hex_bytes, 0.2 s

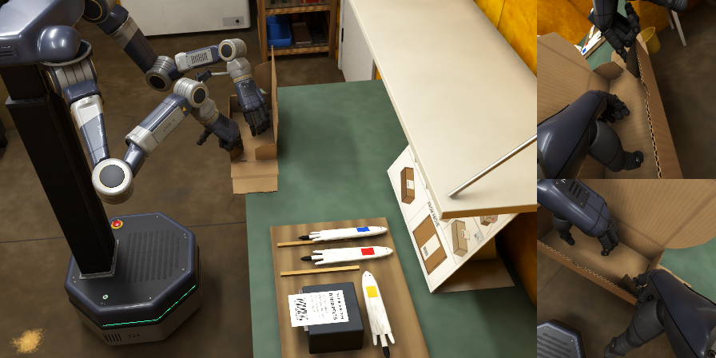R -189 976 1244, -29 94 20, 96 28 9, 74, tips 15 -12 123, 16 109 122, 6 44 74, -10 40 66, -22 39 60. L -105 1013 1382, 9 100 2, -35 2 94, 63, tips 15 -7 124, 21 -84 125, 4 -85 125, -12 -86 121, -28 -88 109. Base. Camera 1870, -3 67 74, 100 5 0

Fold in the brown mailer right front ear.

81C7F18088008008003DC8008008007F97E280C8008008008008008008008008008008008008008008005BA800800800800800800800800800800800800800800800800800800
